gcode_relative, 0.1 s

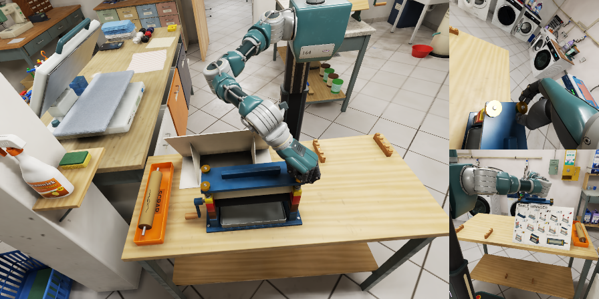R 655 -148 1078, 1 2 -100, 44 90 2, 25, tips 15 27 125, 24 66 125, 6 67 125, -10 40 66, -22 39 59. Base. Camera 1078 -307 1630, -70 -8 -71, -2 99 -10

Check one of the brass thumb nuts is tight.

G91 G1 X-0.1 Y-0.4 Z-0.3 A0.0 B0.0 C0.0 S0.8
M100 (thumb) 1.1 14.1 -4.5
M100 (index) -0.9 -7.9 -2.0
M100 (middle) -0.5 -7.3 -2.4
M100 (ring) 0.0 0.0 -1.5
M100 (little) 0.6 0.4 -1.7
